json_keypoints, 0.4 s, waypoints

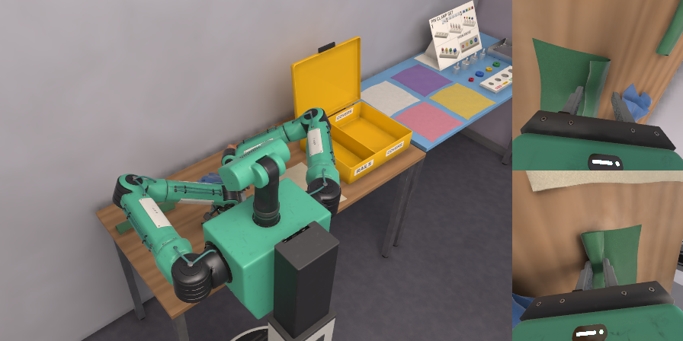R 504 -229 25, -33 -1 -95, -95 -1 33, 20. L 489 -95 48, 44 -1 -90, 90 1 44, 55. Base. Camera -689 591 1519, 59 -44 -67, -61 -79 -1
{"right": {"points": [543.3, -227.8, 138.4, 523.2, -228.5, 18.4, 485.2, -228.9, 31.5]}, "left": {"points": [436.4, -93.9, 155.1, 523.1, -94.7, 64.1, 455.8, -95.8, 30.9]}, "base": [0.0, 0.0, 0.000]}

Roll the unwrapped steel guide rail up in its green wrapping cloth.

{"right": {"points": [506.6, -228.9, 143.9, 508.4, -229.0, 23.4, 488.4, -229.0, 24.8]}, "left": {"points": [466.3, -94.1, 166.1, 529.2, -95.1, 57.2, 455.9, -95.7, 40.8]}, "base": [0.2, 0.1, 0.000]}
